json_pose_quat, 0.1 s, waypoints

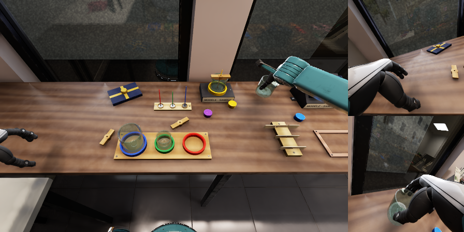R 668 -401 957, 37 6 -93, 61 -77 19, 61, tips 15 9 125, 21 85 125, 4 86 125. L 350 426 964, 24 -26 -94, -90 -41 -11, 73, tips 15 -3 124, 21 -91 126, 4 -91 125. Base. Head 0 51. Camera 132 0 1393, 63 0 -78, 0 -100 0
{"right": {"position": [0.668, -0.401, 0.957], "rotation": [0.036, 0.922, 0.337, 0.187], "gripper": 0.061, "thumb": [0.015, 0.009, 0.125], "index": [0.021, 0.085, 0.125], "middle": [0.004, 0.086, 0.125]}, "left": {"position": [0.350, 0.426, 0.964], "rotation": [0.047, 0.822, -0.540, 0.174], "gripper": 0.073, "thumb": [0.015, -0.003, 0.124], "index": [0.021, -0.091, 0.126], "middle": [0.004, -0.091, 0.125]}, "base": [0.000, 0.000, 0.000], "head": [0.000, 0.891]}

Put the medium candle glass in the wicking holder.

{"right": {"position": [0.648, -0.371, 0.957], "rotation": [0.025, 0.902, 0.388, 0.189], "gripper": 0.046, "thumb": [0.017, 0.037, 0.120], "index": [0.020, 0.066, 0.123], "middle": [0.004, 0.076, 0.124]}, "left": {"position": [0.351, 0.425, 0.964], "rotation": [0.048, 0.820, -0.543, 0.173], "gripper": 0.074, "thumb": [0.015, -0.002, 0.124], "index": [0.021, -0.089, 0.126]}}
